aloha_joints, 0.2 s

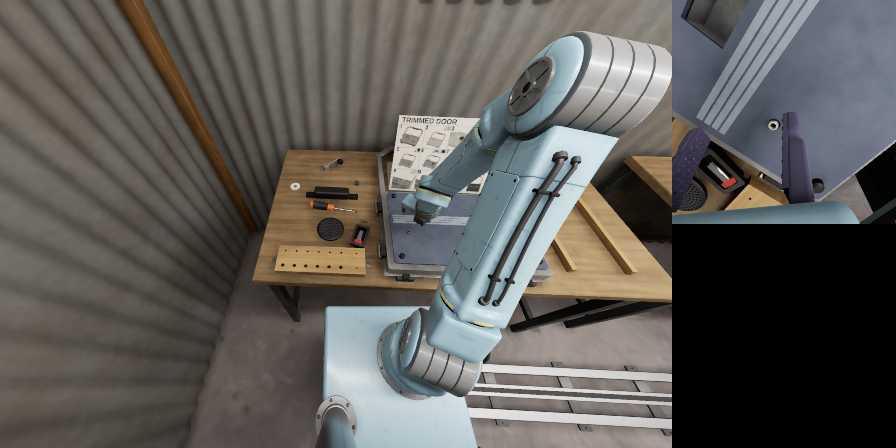R joints 22 27 14 136 -83 18 -76, 444 -102 139, 21 -20 -96, -68 -73 0, 64. Torso joints 564. Base. Head 0 55. Camera 12 184 740, 57 0 -82, 0 -100 0
[0.388, 0.478, 0.247, 2.370, -1.455, 0.322, -1.319, 0.90, 0.564, 0.000, 0.000, 0.000, 0.000, 0.961]

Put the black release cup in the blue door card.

[0.468, 0.527, 0.456, 2.320, -1.194, 0.414, -1.689, 0.90, 0.564, 0.000, 0.000, 0.000, 0.000, 0.961]
